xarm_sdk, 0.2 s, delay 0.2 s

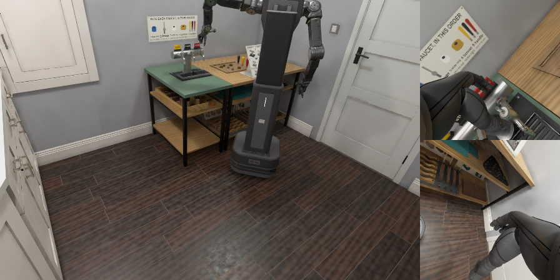R 163 -300 721, -7 -18 -98, 99 13 -10, 81, tips 13 -10 103, 18 89 104, 3 90 105, -11 90 102, -24 88 86. L 285 638 1038, 5 4 -100, -78 -62 -7, 62, tips 13 -4 105, 20 -79 106, 5 -79 105, -9 -34 55, -18 -33 50. Base. Camera -1979 40 1515, 82 17 -55, 24 -97 5
right.set_servo_cartesian([163.2, -300.2, 721.1, -174.4, 9.9, 98.4])
right.set_gripper_position(850)
right.move_thumb(12.7, -10.4, 103.3)
right.move_index(17.7, 89.0, 104.2)
right.move_middle(3.4, 89.7, 105.3)
right.move_ring(-10.5, 90.0, 102.2)
right.move_little(-23.6, 87.9, 85.7)
left.set_servo_cartesian([284.8, 637.5, 1037.8, -176.1, 0.0, -51.5])
left.set_gripper_position(658)
left.move_thumb(12.8, -4.1, 104.5)
left.move_index(20.0, -78.9, 105.7)
left.move_middle(5.1, -79.3, 105.3)
left.move_ring(-8.5, -33.9, 55.3)
left.move_little(-18.2, -32.9, 49.7)
base.move(0.0, 0.0, 0.0)

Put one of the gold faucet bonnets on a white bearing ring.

right.set_servo_cartesian([163.2, -300.2, 721.1, -174.5, 9.9, 98.4])
right.move_thumb(12.5, -10.3, 103.3)
right.move_index(17.8, 89.0, 104.3)
right.move_middle(3.3, 89.6, 105.3)
right.move_ring(-10.6, 89.9, 102.2)
right.move_little(-23.7, 87.8, 85.8)
left.set_servo_cartesian([319.2, 576.8, 1056.5, -173.1, 2.9, -69.6])
left.set_gripper_position(488)
left.move_thumb(12.8, -12.8, 104.5)
left.move_index(20.0, -72.2, 105.6)
left.move_middle(5.1, -71.2, 105.3)
left.move_ring(-8.6, -34.0, 54.7)
left.move_little(-18.0, -32.9, 49.8)
base.move(0.1, -0.2, 0.0)
